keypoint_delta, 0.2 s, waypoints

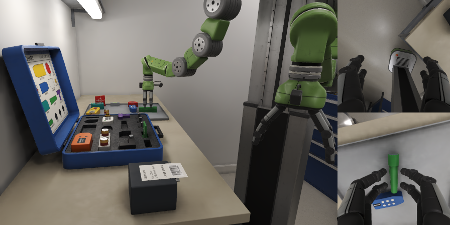R -118 324 1388, 0 100 0, 4 0 -100, 30, tips 19 -23 147, 18 23 147, -18 23 147, -18 -23 147. L 284 199 486, 0 100 0, -80 0 59, 126, tips 18 74 147, 18 -74 147, -18 -74 147, -18 74 147. Base. Camera 1225, 1 26 97, 100 -3 0

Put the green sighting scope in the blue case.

R500517500501500504501500495t500499500i500500500m500500500r500500500 L500500500 B500500500
